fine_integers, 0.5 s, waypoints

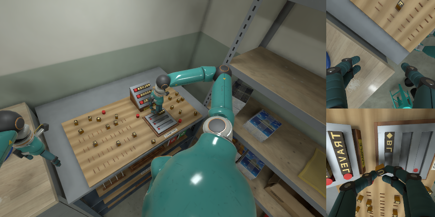R 418 -324 941, 15 3 -99, -96 24 -14, 12, tips 0 -15 145, 12 17 147, -12 10 144. L 525 220 1032, 0 0 -100, -94 -33 0, 93, tips 0 56 145, 12 -54 147, -12 -54 147. Base. Camera 82 196 1657, 30 -59 -75, -80 -58 14
41761,-32433,94137,-18567,23602,-1035,1204,0,-1528,14488,1151,1736,14662,-1151,1034,14418,52525,21959,103178,25621,-18165,26,9261,0,5570,14540,1152,-5401,14676,-1151,-5402,14676,0,0,0

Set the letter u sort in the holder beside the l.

39617,-34132,91775,-13038,26467,-589,64,0,-884,14279,1151,891,14356,-1151,1081,14445,52546,21948,103184,25710,-18043,6,9332,0,5592,14605,1152,-5519,14671,-1152,-5519,14671,8,11,2
